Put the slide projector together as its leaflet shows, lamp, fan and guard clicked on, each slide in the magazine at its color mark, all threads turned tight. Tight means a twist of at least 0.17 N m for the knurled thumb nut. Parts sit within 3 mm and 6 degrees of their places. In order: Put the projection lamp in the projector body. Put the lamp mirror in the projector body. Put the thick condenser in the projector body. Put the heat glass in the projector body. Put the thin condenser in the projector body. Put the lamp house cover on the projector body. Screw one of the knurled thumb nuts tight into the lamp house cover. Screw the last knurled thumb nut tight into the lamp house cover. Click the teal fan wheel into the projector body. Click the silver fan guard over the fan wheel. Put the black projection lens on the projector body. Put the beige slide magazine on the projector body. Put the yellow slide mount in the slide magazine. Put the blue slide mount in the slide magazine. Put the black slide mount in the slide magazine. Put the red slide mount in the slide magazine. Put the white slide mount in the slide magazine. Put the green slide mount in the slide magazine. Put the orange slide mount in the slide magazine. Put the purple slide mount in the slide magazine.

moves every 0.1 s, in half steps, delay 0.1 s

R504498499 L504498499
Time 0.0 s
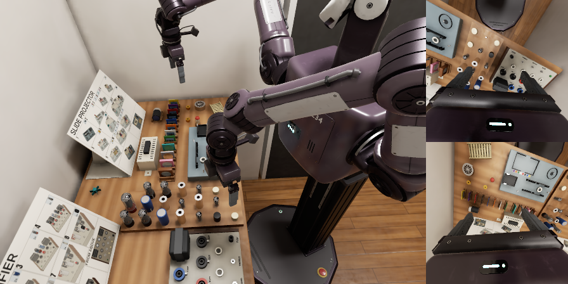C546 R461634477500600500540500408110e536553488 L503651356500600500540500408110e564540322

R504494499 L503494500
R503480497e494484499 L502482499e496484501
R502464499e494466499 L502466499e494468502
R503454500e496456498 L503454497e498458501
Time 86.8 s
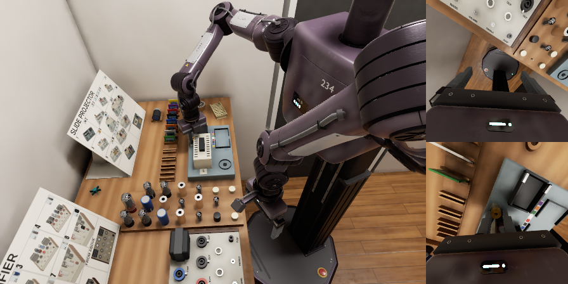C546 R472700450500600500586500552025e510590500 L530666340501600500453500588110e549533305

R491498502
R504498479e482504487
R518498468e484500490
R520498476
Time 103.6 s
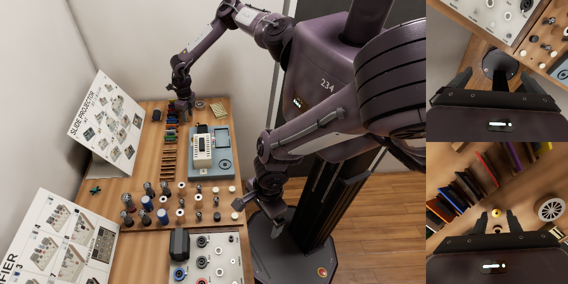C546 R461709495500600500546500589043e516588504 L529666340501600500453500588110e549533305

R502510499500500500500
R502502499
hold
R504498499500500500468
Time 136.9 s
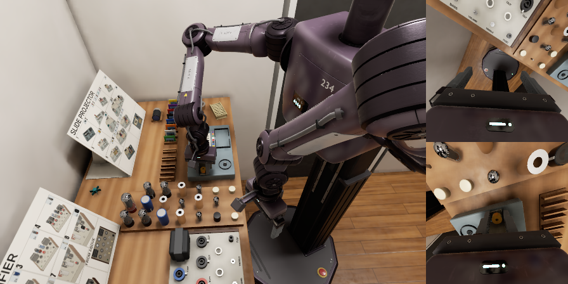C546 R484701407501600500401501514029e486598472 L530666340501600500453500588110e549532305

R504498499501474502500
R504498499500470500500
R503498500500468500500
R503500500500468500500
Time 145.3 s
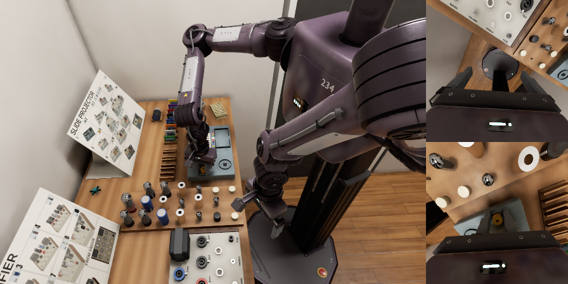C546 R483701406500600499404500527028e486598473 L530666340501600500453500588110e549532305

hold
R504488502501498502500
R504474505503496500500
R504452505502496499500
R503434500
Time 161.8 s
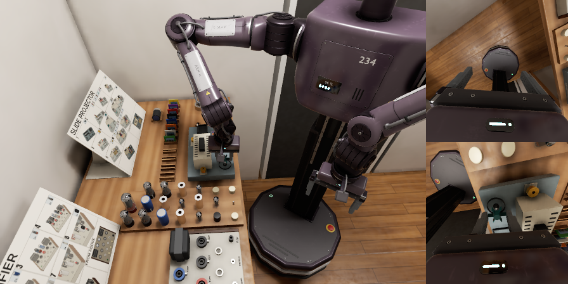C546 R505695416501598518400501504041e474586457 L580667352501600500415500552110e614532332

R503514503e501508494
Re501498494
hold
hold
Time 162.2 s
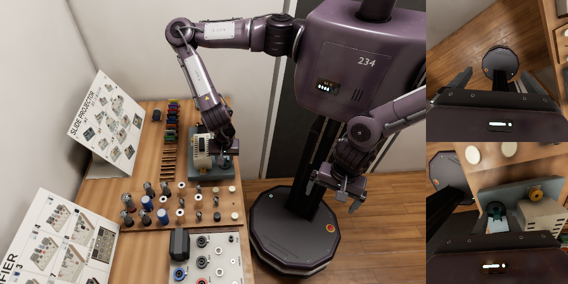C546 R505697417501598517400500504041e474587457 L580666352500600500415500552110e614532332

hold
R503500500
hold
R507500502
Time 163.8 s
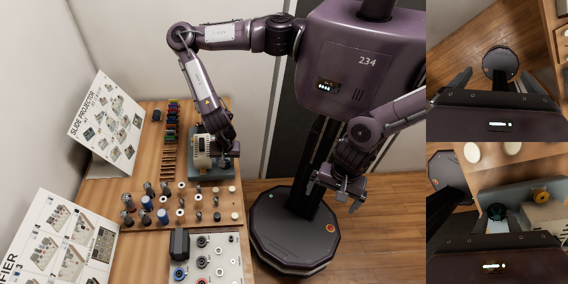C546 R505700417501598517400500504041e475590458 L580666352501600500415500552110e614532332

hold
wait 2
R502506499
R502512499
R502514499
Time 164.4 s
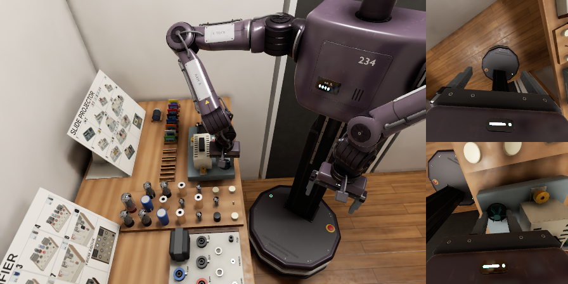C546 R505701417501598518400500504041e475590457 L580666352500600500415500552110e614532332

R502518499
hold
R502514499
R502508499
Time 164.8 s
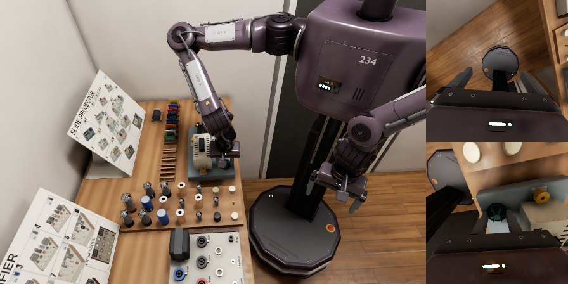C546 R505701417501598518400500504041e475591457 L580666352500600500415500552110e614532332

R502502499
R502498499
R502496499
hold
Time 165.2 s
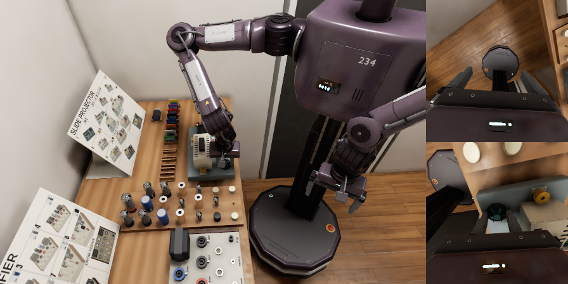C546 R505701417501598518400500504041e475591457 L580667352501600500415500552110e614532332

R503494497
hold
hold
R503496497
R503498497500502500510
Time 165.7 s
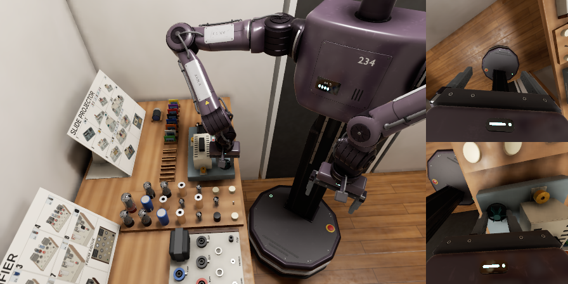C546 R505701417501598518400500504041e475591457 L580666352501600500415500552110e614532332

hold
hold
hold
R503498503500500500500
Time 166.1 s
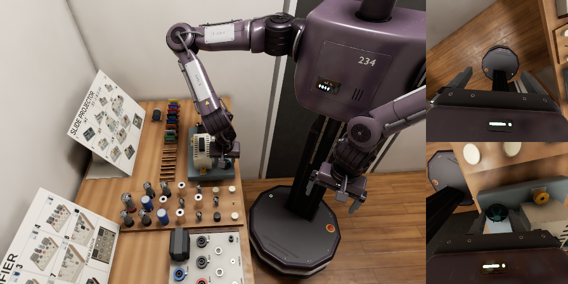C546 R505701416501598518400500505051e475591457 L580666352501600500415500552110e614532332

hold
hold
R503500500
hold
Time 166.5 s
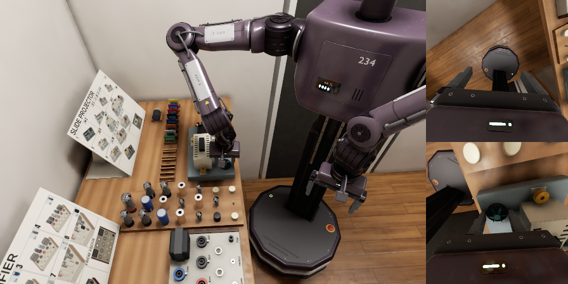C546 R505701417501598518400500505051e475591457 L580666352501600500415500552110e614532332

R503496500
R503484500
R503466500
R501440502
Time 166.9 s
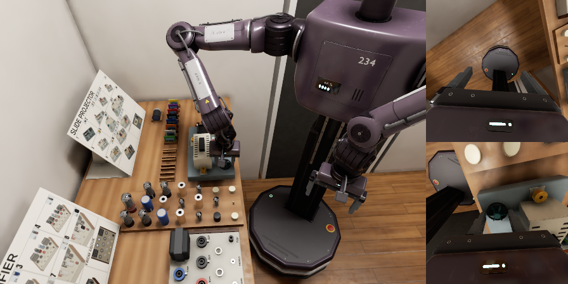C546 R505697417501598518400500505051e475589459 L580666352501600500415500552110e614532332

R501418502
R501414504
R500422513
R493446539498502501500
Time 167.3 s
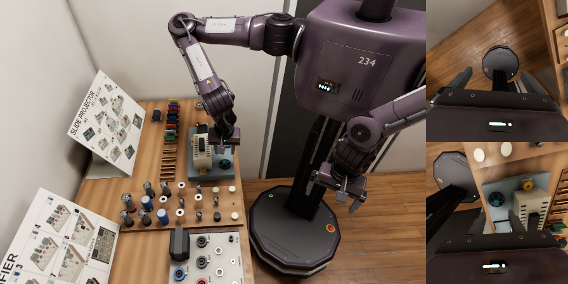C546 R505680418501598517400500505051e477585467 L580666352501600500415500552110e614532332

R482472563498504501514
R485492561498502501500
R494502541497500500500
R495506529
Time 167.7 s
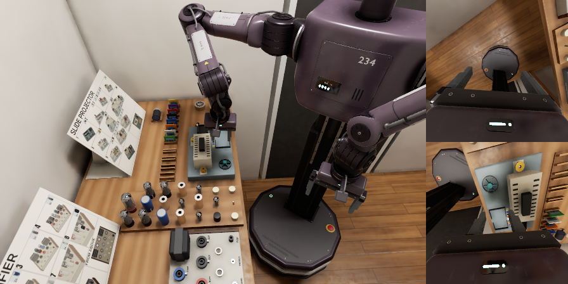C546 R502677430501599515400500506055e484585485 L580666352501600500415500552110e614532332

R493504529500502500500
R494502531
R495504532498502501500
R489510550e546490553 Le498500501
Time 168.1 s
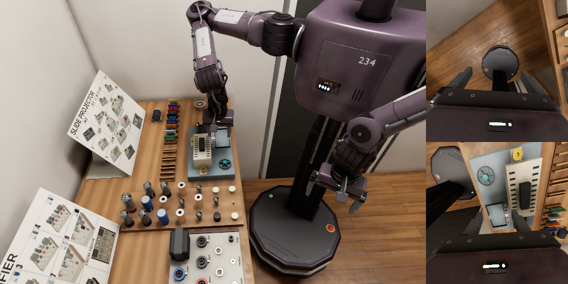C546 R500678437501599514400500508065e491586494 L580666352501600500415500552110e614532332

R480516578496504501500e571472571
R476518594496506501500e587456576
R474516598495504504500e590456564
R474518598495504504500e587462550
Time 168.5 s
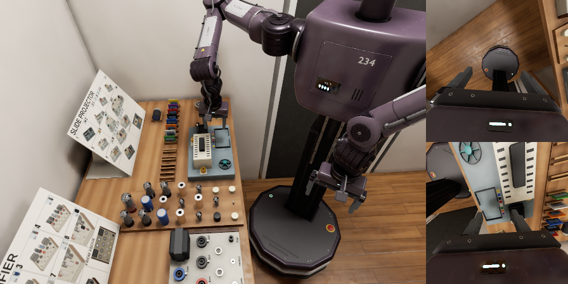C546 R494682455501599511401500511065e509578510 L580666352501600500415500552110e614532332

R474518595496504501500e581474540
R474518595496504501500e572480529
R475520597496504501500e560482521
R475520597496504501500e547488514
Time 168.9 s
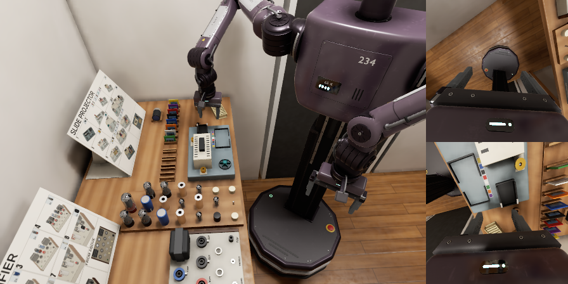C546 R488687477501600508401500514065e525573517 L580666352500600500415500552110e614532332

R474518595494504502500e535492508
R474518595494506502500e525494505
R475518597496506501500e513498503
R475520597496504501500e492494496
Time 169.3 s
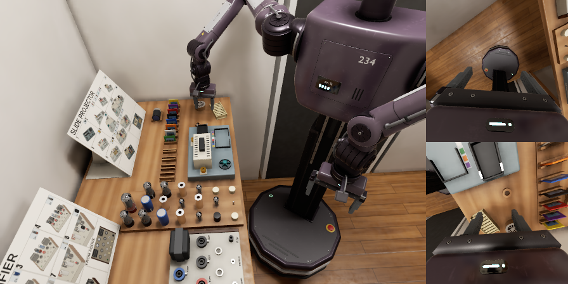C546 R481692501501600504402500518065e532571518 L580666352500600500415500552110e614532332

R475522597496504501500e466480486
R476528591496504501500e457490486
R479538579496504501500
R486540555
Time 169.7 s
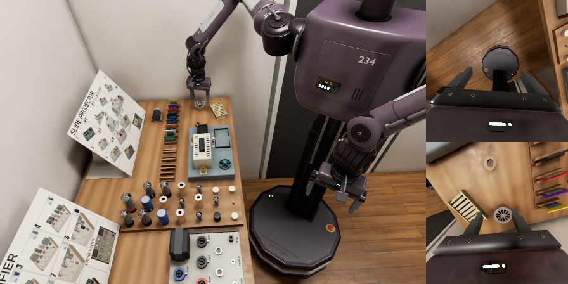C546 R476698518501600500402501521065e524570516 L580666352500600500415500552110e614532332

R494534528
R500522510
hold
hold
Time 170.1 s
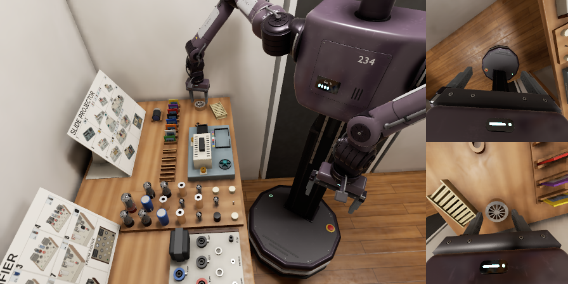C546 R475704522500600500402500521065e521574516 L580666352500600500415500552110e614532332

hold
R503500500
R503506500
R503514500
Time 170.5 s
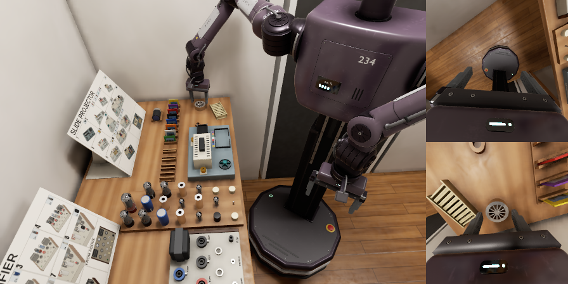C546 R475704522500600500402500521065e521574516 L580666352500600500415500552110e614532332

R503520500
R503524500
R501522502
R503516500
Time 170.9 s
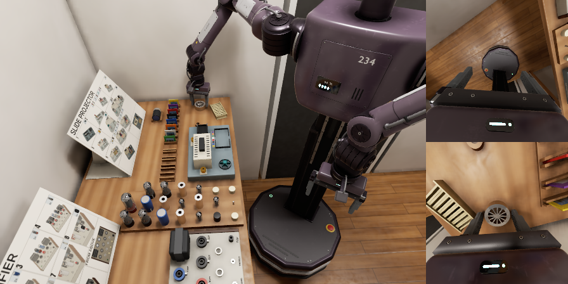C546 R475710522500600500402500521065e518577515 L580666352501600500415500552110e614532332

R503506500e501512502
R503500500e505508503
Re500500500
R503498500500500500480
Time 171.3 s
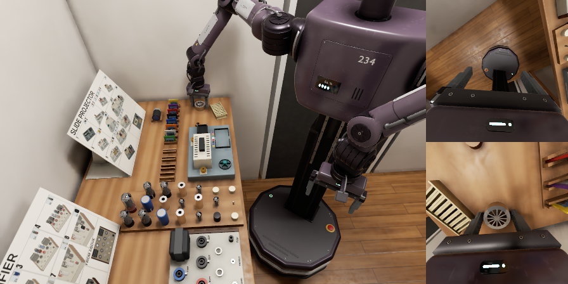C546 R475711522500600500402500521065e518579515 L580666352500600500415500552110e614532332

hold
hold
hold
hold
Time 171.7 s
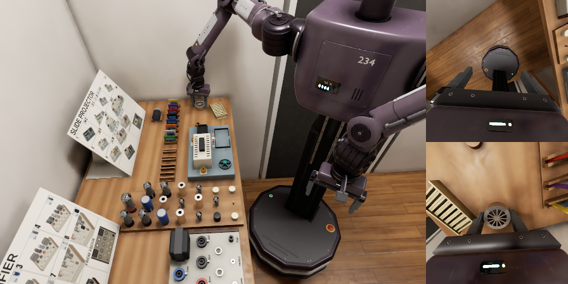C546 R475711522500600500402500521056e518579515 L580666352500600500415500552110e614532332

hold
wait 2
R503486500
R503468500
R504448499
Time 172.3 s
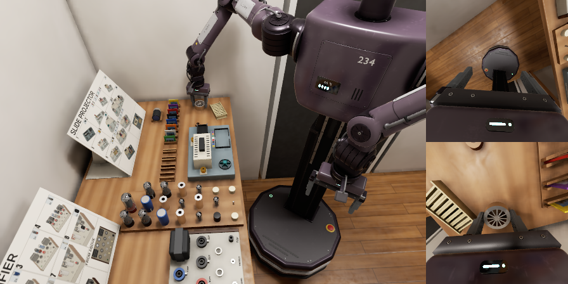C546 R475706522500600500402500521056e519576515 L580666352501600500415500552110e614532332

R507434489e531458506
R514434463e536462507
R521446437
R526460417
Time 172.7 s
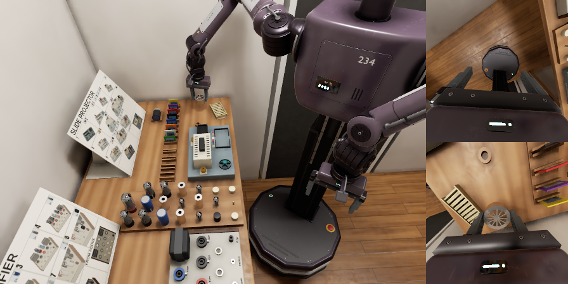C546 R478693512500600501402500521056e527567516 L580666352501600500415500552110e614532332

R528472408
R529478405e510494502
R530480406e504502502
R530480406e498502501
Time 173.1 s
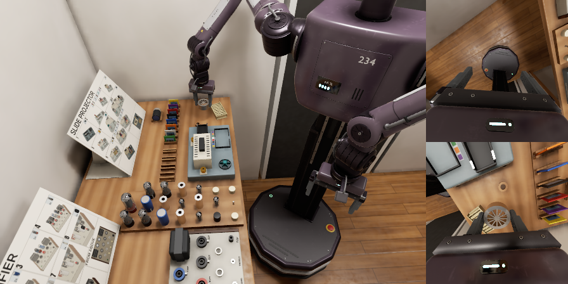C546 R484688491500600500402500521056e529565517 L580666352501600500415500552110e614532332

R531480405e489506499
R529478405e479508496
R529480405e468512492
R529480405e462518492
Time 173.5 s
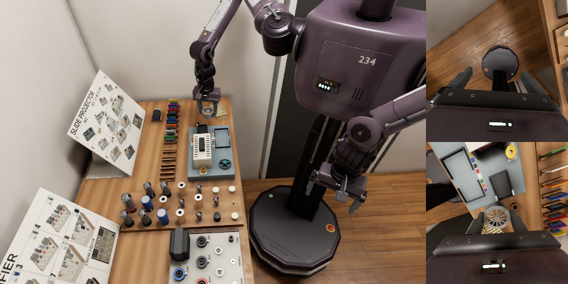C546 R490684472500600500402500521056e525566516 L580666352501600500415500552110e614532332

R530480406e454524488
R530480406e441526481
R530480406e431530471
R530480404e420536462
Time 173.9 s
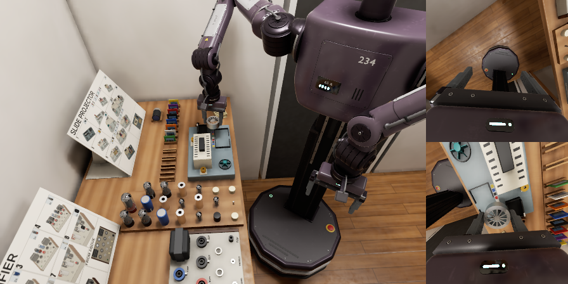C546 R496680448500600500402500521056e513572512 L580667352501600500415500552110e614532332

R531480405e416542450
R529480405e410540436
R531482408
R528492408
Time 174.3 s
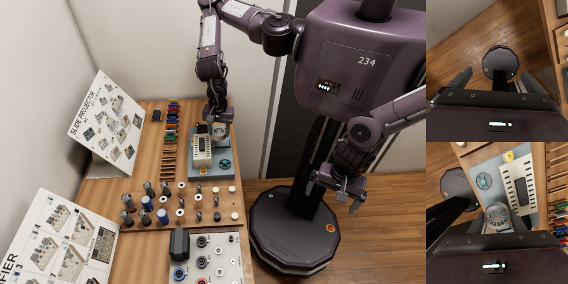C546 R502676430500600500402500521056e494581498 L580666352500600500415500552110e614532332

R527508416
R520528445
R513550474
R505564493
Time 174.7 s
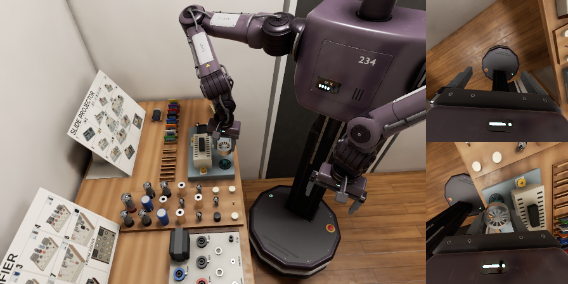C546 R505684416500600501402500521056e482588481 L580667352501600500415500552110e614532332

R503566500498500501500
R503554503
R503536500
R502516499
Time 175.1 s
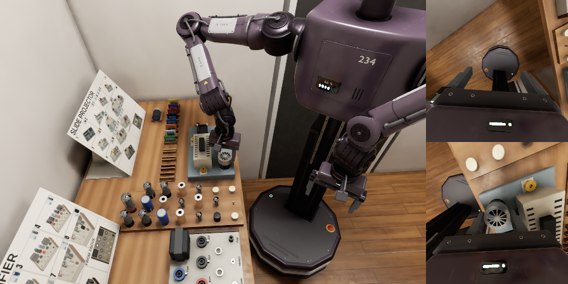C546 R505695417500600500402500521056e481591478 L580666352501600500415500552110e614532332

hold
hold
hold
hold
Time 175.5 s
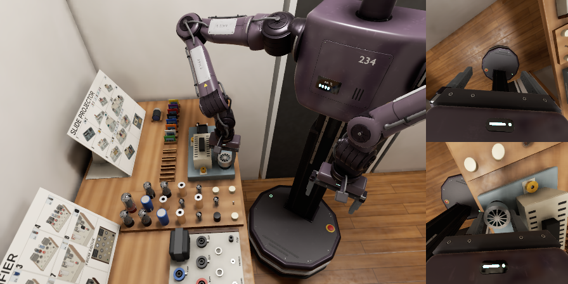C546 R505695417500600500402500521056e481591478 L580666352500600500415500552110e614532332

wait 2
R503500500
R503504500
R504508502
R501508502
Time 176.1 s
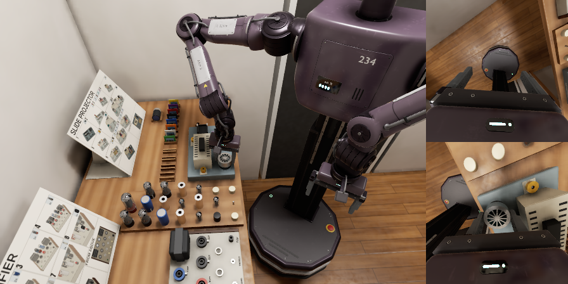C546 R506697417500600500402500521056e481592477 L580666352501600500415500552110e614532332

R501508502
R503508500
R503508500
R503508500
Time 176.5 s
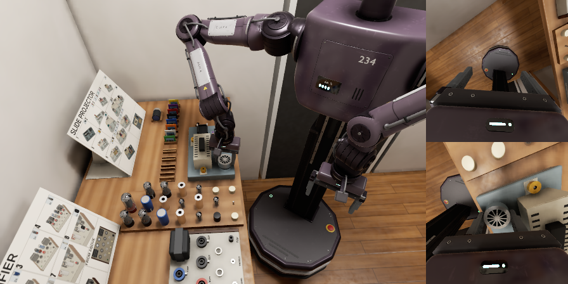C546 R505699417500600500402500521056e481592477 L580666352501600500415500552110e614532332

R503508500
R503508500
R503506500
R503498500
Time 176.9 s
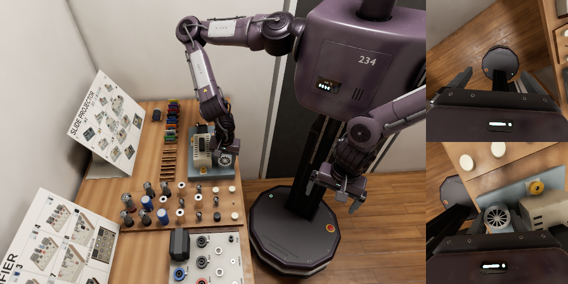C546 R505700417500600500402500521056e480593476 L580666352500600500415500552110e614532332

hold
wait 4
R503506500
R501512502
R501514502
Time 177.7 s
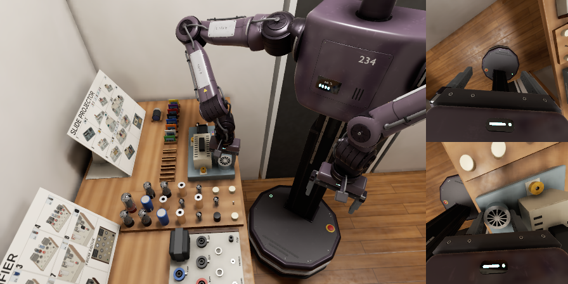C546 R505700417500600500402500521056e480593476 L580666352500600500415500552110e614532332

R501518502
hold
R504514502
R504506502
